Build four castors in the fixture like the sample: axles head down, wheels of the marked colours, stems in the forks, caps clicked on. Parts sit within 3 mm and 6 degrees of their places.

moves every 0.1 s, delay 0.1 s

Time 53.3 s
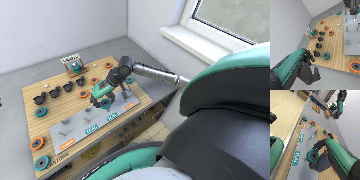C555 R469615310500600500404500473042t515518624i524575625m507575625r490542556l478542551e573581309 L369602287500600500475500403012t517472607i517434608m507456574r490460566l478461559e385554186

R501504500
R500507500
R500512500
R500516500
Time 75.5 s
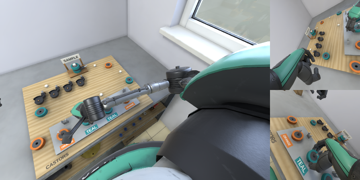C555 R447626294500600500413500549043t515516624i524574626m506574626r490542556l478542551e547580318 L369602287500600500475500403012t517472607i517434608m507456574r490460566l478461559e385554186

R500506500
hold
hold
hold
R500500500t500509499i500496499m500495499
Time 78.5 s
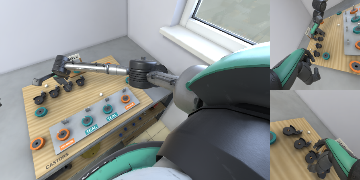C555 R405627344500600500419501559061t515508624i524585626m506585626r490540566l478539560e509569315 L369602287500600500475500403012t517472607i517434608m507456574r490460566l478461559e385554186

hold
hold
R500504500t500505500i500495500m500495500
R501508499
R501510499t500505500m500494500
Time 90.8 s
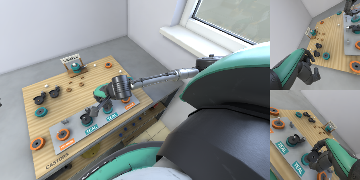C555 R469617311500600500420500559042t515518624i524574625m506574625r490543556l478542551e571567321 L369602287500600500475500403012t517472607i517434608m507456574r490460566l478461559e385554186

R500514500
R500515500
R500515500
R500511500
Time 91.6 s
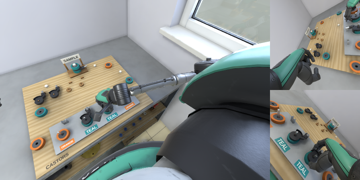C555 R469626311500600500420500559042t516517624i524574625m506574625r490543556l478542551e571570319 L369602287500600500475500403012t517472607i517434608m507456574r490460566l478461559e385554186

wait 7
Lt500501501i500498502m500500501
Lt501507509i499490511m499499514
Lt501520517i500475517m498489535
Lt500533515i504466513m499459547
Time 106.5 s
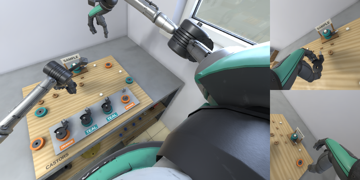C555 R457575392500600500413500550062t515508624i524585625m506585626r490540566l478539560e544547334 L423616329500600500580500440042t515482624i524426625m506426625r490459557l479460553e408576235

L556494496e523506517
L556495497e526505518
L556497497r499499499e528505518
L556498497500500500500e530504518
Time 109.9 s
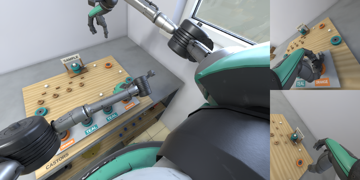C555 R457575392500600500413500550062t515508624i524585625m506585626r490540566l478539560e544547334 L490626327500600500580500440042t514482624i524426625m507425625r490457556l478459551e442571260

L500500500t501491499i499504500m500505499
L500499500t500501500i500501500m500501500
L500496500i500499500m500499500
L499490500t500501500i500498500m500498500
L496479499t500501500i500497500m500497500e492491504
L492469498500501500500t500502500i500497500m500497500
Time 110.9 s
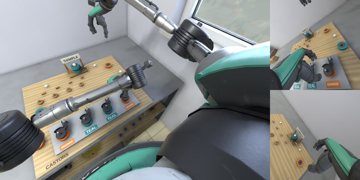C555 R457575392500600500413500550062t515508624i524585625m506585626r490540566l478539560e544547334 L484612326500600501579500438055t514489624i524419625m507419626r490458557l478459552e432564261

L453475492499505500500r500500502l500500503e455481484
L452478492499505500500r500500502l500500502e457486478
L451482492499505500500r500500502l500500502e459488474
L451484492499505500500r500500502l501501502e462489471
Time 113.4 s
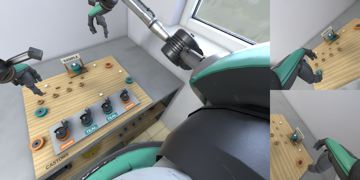C555 R457575392500600500413500550062t515508624i524585625m506585626r490540566l478539560e540554332 L406589313500600500558500418063t515492624i524415625m507414626r490460566l479461559e384547215

Re491509496
hold
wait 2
R500501500 L500500500
R500507500e497510499 L500506500e502520500
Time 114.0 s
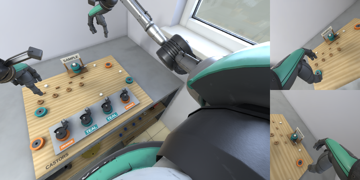C555 R457574392500600500413500550062t515508624i524585625m506585626r490540566l478539560e536558330 L406589313500600500558500418063t515492624i524415625m507414626r490460566l479461559e384547215

R500517500e495523499 L500516500e505544502
R499525500e495532500 L501525500e507558503
R499525501e496532501 L500525501e508558504
R500520501e496530502 L500520501e509554505
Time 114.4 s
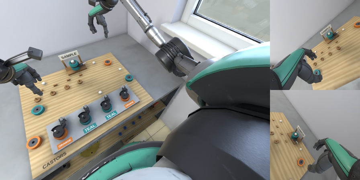C556 R458576390500600500413500550062t515508624i524585625m506585626r490540566l478539560e536561328 L407590312500600500558500418063t515492624i524415625m507414626r490460566l479461559e387556215

R501512499e496525503 L500513500e510548506
Re496514502 L501504500501500500500e511535506
R500497499 L501498500e508517503
R500496499 Le504504501
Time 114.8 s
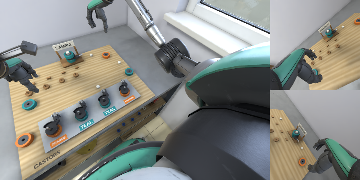C557 R460573387500600500414501550062t515508624i524585625m506585626r490540566l478539560e536563326 L409588309500600500558500418063t515492624i524415625m507414626r490460566l479461559e393567214

hold
hold
R500503503500496500500 L500501500
R501506506500493500500t500501500i500499500m500499500
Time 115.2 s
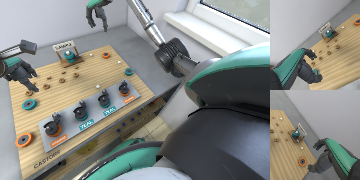C557 R460573387500600500413500550062t515508624i524585625m506585626r490540566l478539560e536562326 L409588309500600500558500418063t515492624i524415625m507414626r490460566l479461559e394569215

R501515509501490501500
R501528511501488501500
R502540510500488500500
R502546508500490500500
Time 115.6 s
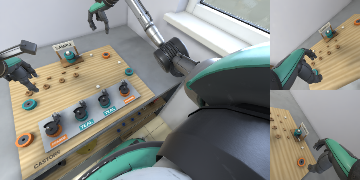C557 R460578390500600500408500540061t515508624i524584625m506585626r490540566l478539560e535562326 L409588309500600500558500418063t515492624i524415625m507414626r490460566l479461559e394569214

R501549506500493500500
R500549504500495500500
R500547502501497500500
R501542502501498500500
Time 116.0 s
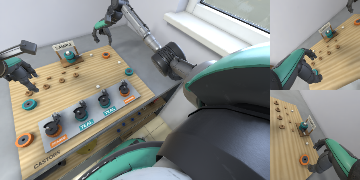C557 R461600393500600499403500526061t515509624i524584625m506584626r490540566l478539560e533566324 L409588309500600500558500418063t515492624i524415625m507414626r490460566l479461559e394569214

R501532501
R500521500
R500511500
R500506500
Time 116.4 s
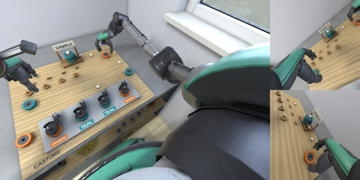C557 R461614394500600500403500524061t515509624i524584625m506584626r490540566l478539560e532569322 L409588309500600500558500418063t515492624i524415625m507414626r490460566l479461559e394569214

hold
hold
hold
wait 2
R500503499t500505500i500495500m500495500
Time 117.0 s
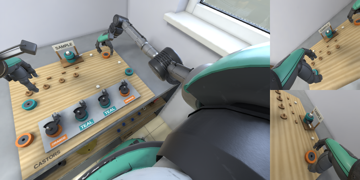C557 R461616394500600500403500524061t515509624i524584625m506584626r490540566l478539560e532569322 L409588309500600500558500418063t515492624i524415625m507414626r490460566l479461559e394569214

R500507498
R500508498t500505500i500495500m500495500
R500506499t500504500i500495500m500495500
R500504500t500504500i500495500m500495500
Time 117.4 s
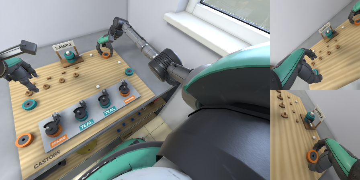C557 R461618393500600500403500524051t515513624i524579625m506579626r490540566l478539560e532570322 L409588309500600500558500418063t515492624i524415625m507414626r490460566l479461559e394569214

R500502500t500504500i500495500m500494500
Rt500504500i500495500m500498500
Ri500499500m500498499
R500496499t501511498i499496499m500495498r500501498l501501498
R501490498500499500500t501517497i499493499m500492498r500500497
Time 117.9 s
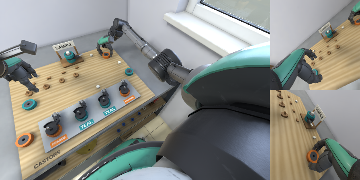C557 R461619394500600500403500524045t515515625i524575626m506576626r490540566l478539560e532570322 L409588309500600500558500418063t515492624i524415625m507414626r490460566l479461559e394569214

R505480491500496500500t501517497m500492498l501500497
R509473481500492500500t501518497i499491499m500490498r500500497l501500498
R515472469500487500500i499490498r500500497l500500498
R520475460500483500500l500500498
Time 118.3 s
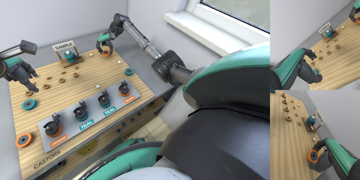C557 R462612390500600500402500519043t515517624i524575626m506575625r490540563l479539557e536572321 L409588309500600500558500418063t515492624i524415625m507414626r490460566l479461559e394569214

R522480455499482500500r500500497l500500498
R522484454499481500500
R522488455499481500500i499492499r500501497l500501498
R522490455499481499500
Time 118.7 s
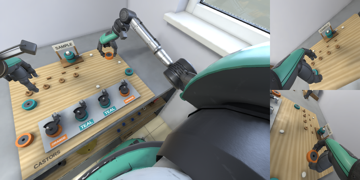C557 R471603372499600501400499493042t515517624i524574625m507575625r490540560l479540554e550577318 L409588309500600500558500418063t515492624i524415625m507414626r490460566l479461559e394569214

R522492455499481499500
R522493454498481499500r500501498l500501498
R522495454498481500500
R522496455499480500500
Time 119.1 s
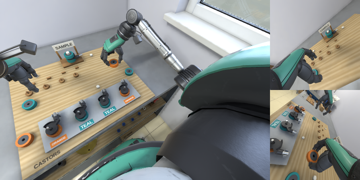C557 R479600355499600501405500470042t515517624i524574626m507575626r490541558l478541553e561580313 L409588309500600500558500418063t515492624i524415625m507414626r490460566l479461559e394569214

R522498455499480499500r499501499
R522499455499481499500
R520500458499483500500
R518502462499484500500
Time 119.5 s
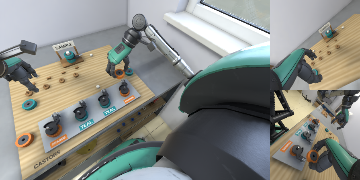C557 R488598336500600501417500445042t515517624i524574626m507575626r490542556l478541551e571581308 L409588309500600500558500418063t515492624i524415625m507414626r490460566l479461559e394569214

R513504473499488500500
R508505484499493499500
R504504493499497499500
R501503497
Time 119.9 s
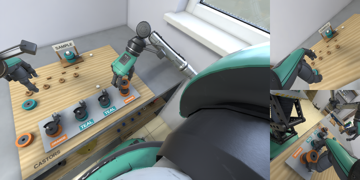C557 R495600322500600501430500429042t515517624i524574626m507575626r490542556l478542551e577581305 L409588309500600500558500418063t515492624i524415625m507414626r490460566l479461559e394569214

hold
R500501500
hold
hold
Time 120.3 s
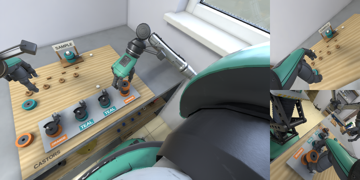C557 R495601321500600500430500428042t515517624i524574626m507575626r490542556l478542551e577582304 L409588309500600500558500418063t515492624i524415625m507414626r490460566l479461559e394569214

hold
R499500499
R499501499
R499504500
R500506500
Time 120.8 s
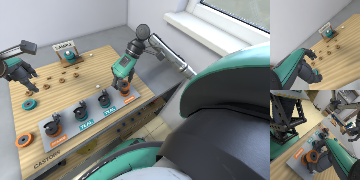C557 R495601321500600500430500428042t515517624i524574626m507575626r490542556l478542551e577582304 L409588309500600500558500418063t515492624i524415625m507414626r490460566l479461559e394569214

R500509500
R500511500
R500511499
R500510500
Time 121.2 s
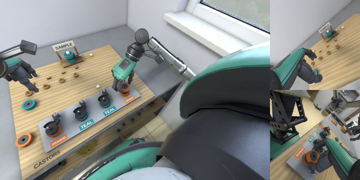C557 R495605321500600500431500428042t515517624i524574626m507575626r490542556l478542551e577582303 L409588309500600500558500418063t515492624i524415625m507414626r490460566l479461559e394569214

R500507500
R500504500
hold
hold
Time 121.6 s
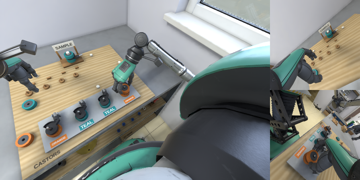C557 R495608321500600500430500428042t515517624i524574626m507575626r490542556l478542551e578583302 L409588309500600500558500418063t515492624i524415625m507414626r490460566l479461559e394569214

Rt500514498i500494499m500493498r500501500
R500499500t500505500i500498500m500498500
R500495500t500499500i500501500m500501500r500499500
R501491501t500499500i500502500r500499500
R502486510500503500500t500499500i500502500m500502500
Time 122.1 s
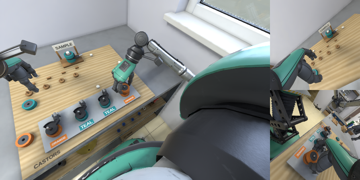C557 R495607321500600500430500428045t515515625i524575626m507576626r490542556l478542551e578583302 L409588309500600500558500418063t515492624i524415625m507414626r490460566l479461559e394569214

R503484521500506500500t500498500i500502500m500502500
R504488536500511500500t500495500i499507500m500506500r500500501l500499501
R505495547500514500500t500494500i500508500m500508500r500498503l501498503
R507503553500516500500r500499506l501498505
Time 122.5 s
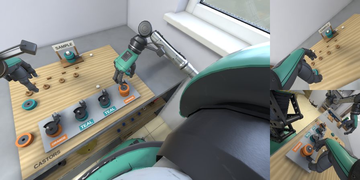C557 R496602333500600500423500437053t515512625i524580626m507580626r490541557l478541552e577581305 L409588309500600500558500418063t515492624i524415625m507414626r490460566l479461559e394569214

R507509553500516500500t500498500r500499504
R506517548501514500500r500500503
R505524541501512500500r500500502l500500502
R503525527501508500500r500500502
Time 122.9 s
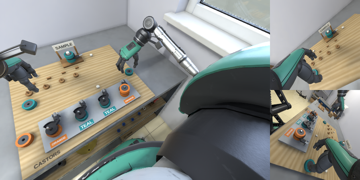C557 R499607354500600499411499455061t515509625i524584626m507585626r490540562l479539556e574579309 L409588309500600500558500418063t515492624i524415625m507414626r490460566l479461559e394569214

R502521514501504500500m500499500r500500502l500500502
R501514505r500500502
R500508501501501500500r500500502l501500502
Rr500500502
